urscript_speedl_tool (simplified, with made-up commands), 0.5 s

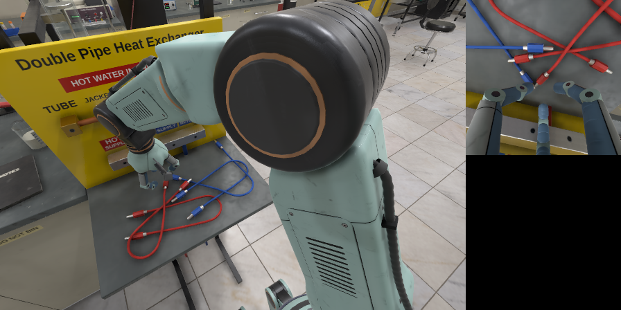R -214 475 373, -3 98 18, -97 1 -24, 39, tips 0 -27 147, 23 14 146, -24 14 146. Base. Head -31 46. Camera 1462, 0 72 69, 100 0 0

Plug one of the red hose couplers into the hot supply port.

speedl(in_tool([0.002, -0.001, 0.011, 0.00, 0.00, 0.00]), a=5)
rq_move(186)
set_thumb([0.000, 0.000, 0.000])
set_index([0.000, 0.000, 0.000])
set_middle([0.000, 0.000, 0.000])
set_base([0.000, 0.000, 0.000])
set_head([0.00, 0.00])
